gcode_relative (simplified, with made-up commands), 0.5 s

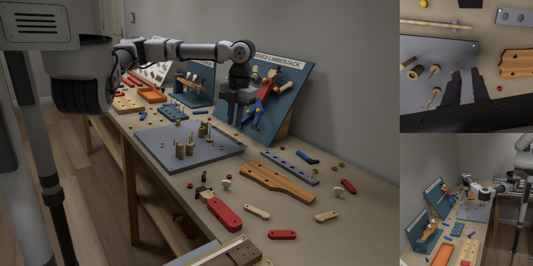R 679 63 116, 0 0 -100, 43 -90 0, 19. Base. Camera 222 -591 440, 41 81 -43, 90 -43 5

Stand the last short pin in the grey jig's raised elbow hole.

G91 G1 X64.8 Y-113.3 Z1.2 A0.0 B-0.1 C5.6 S18.5
